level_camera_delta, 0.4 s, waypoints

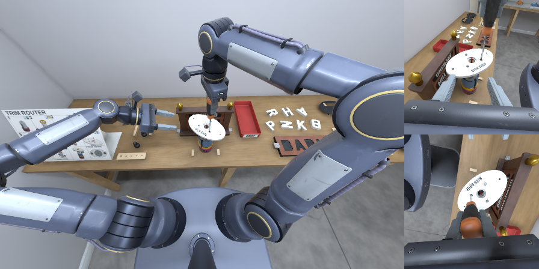R 35 360 362, 0 100 0, -32 0 95, 29. L -125 438 358, 86 47 21, 23 1 -97, 60. Base. Head -3 56. Camera 727, 0 83 55, 100 0 0

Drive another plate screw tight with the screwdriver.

R499494501501457500471 L500500500
